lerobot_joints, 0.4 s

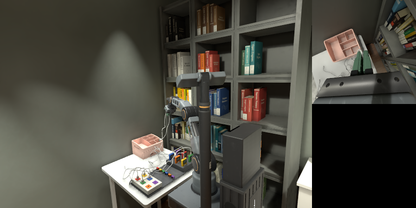R joints 29 28 61 10 51 -18, 627 -291 371, 63 -19 -76, -27 -96 2, 3. Torso joints 400. Base. Camera -495 832 762, 74 -65 -18, -67 -74 -6
{"j1.pos": 29.5, "j2.pos": 28.5, "j3.pos": 60.8, "j4.pos": 10.3, "j5.pos": 50.9, "j6.pos": -17.7, "grip.pos": 3, "t1.pos": 400.0, "forward.pos": 0.0, "left.pos": 0.0, "turn_left.pos": 0.0}

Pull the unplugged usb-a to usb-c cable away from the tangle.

{"j1.pos": 28.4, "j2.pos": 26.5, "j3.pos": 54.0, "j4.pos": 6.4, "j5.pos": 58.4, "j6.pos": -14.3, "grip.pos": 1, "t1.pos": 399.9, "forward.pos": 0.0, "left.pos": 0.0, "turn_left.pos": 0.0}
